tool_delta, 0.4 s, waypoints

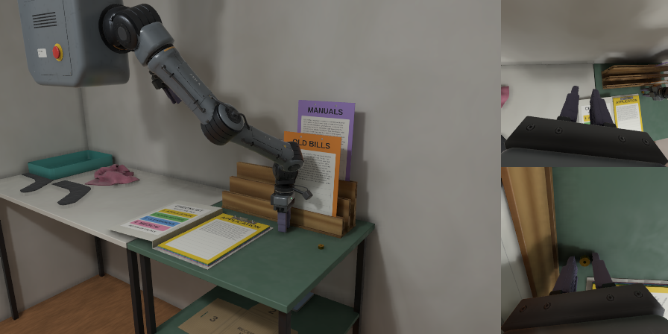R 110 579 1324, 0 100 0, -37 0 -93, 30. L -305 169 1677, 43 87 25, 64 -10 -76, 24. Base. Camera 595, 0 26 96, 100 1 0

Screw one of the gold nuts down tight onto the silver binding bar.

R500500500501500500470 L500499499 B500500500
